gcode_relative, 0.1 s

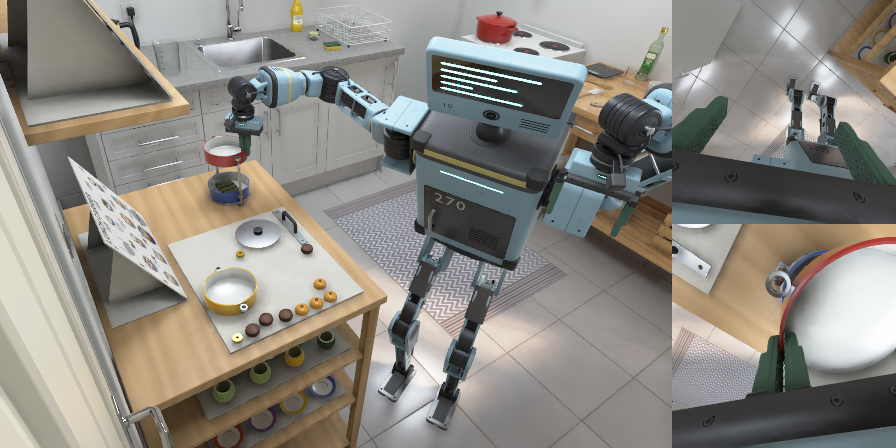R 207 -721 177, 1 0 -100, 42 -91 0, 4. L 341 265 435, 0 0 -100, 0 -100 0, 110. Base. Camera 1240 226 970, -69 -39 -62, -53 84 6

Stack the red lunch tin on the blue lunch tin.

T1 G91 G1 X0.4 Y0.1 Z-7.7 A-0.3 B0.1 C0.0 S0.0
